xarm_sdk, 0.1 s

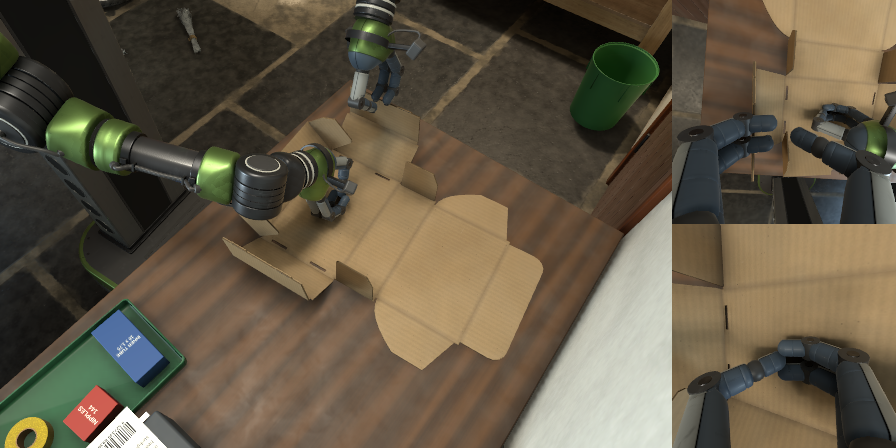R 548 57 8, 26 37 -89, 11 -93 -35, 0, tips 0 -7 127, 12 3 130, -12 1 124. L 547 165 143, 24 -12 -96, -3 -99 12, 14, tips 0 15 128, 12 -15 130, -12 -17 129. Base. Camera 799 -376 745, -27 44 -86, 85 53 1
right.set_servo_cartesian([548.4, 56.6, 7.5, -158.4, -16.5, 0.3])
right.set_gripper_position(0)
right.move_thumb(0.0, -7.1, 127.0)
right.move_index(11.5, 3.0, 130.4)
right.move_middle(-11.5, 0.5, 124.3)
left.set_servo_cartesian([547.1, 164.8, 143.2, 173.2, -13.7, -0.1])
left.set_gripper_position(94)
left.move_thumb(0.0, 14.9, 128.5)
left.move_index(11.5, -15.1, 129.8)
left.move_middle(-11.5, -17.1, 129.0)
base.move(0.0, 0.0, 0.0)

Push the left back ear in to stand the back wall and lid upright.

right.set_servo_cartesian([544.2, 57.3, -6.6, -157.3, -16.4, 0.0])
right.move_thumb(0.0, -6.7, 126.8)
right.move_index(11.5, 3.1, 130.1)
right.move_middle(-11.5, 8.1, 130.6)
left.set_servo_cartesian([560.5, 183.8, 156.4, 170.7, -16.6, 0.0])
left.set_gripper_position(86)
left.move_thumb(0.0, 14.9, 129.4)
left.move_index(11.5, -13.9, 130.8)
left.move_middle(-11.5, -14.5, 131.0)
base.move(0.1, 0.2, 0.0)
